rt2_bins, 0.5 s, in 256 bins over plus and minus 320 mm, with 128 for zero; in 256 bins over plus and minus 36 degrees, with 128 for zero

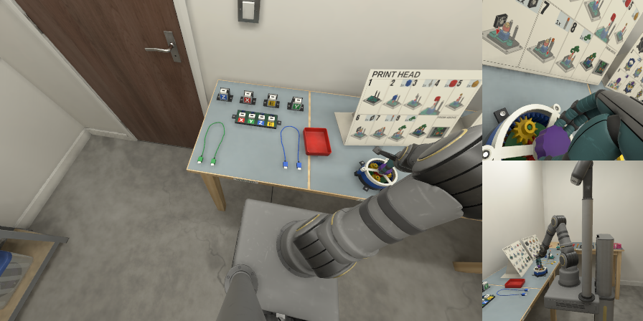R 385 -294 83, -4 -1 -100, 74 -67 -3, 34, tips 13 14 105, 18 61 105, 3 61 105. Base. Camera 2 170 686, 46 9 -89, 19 -98 0

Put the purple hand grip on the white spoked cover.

0 128 128 128 128 128 128 117 128 123 128 128 132 128 128 132 128 128 128 128
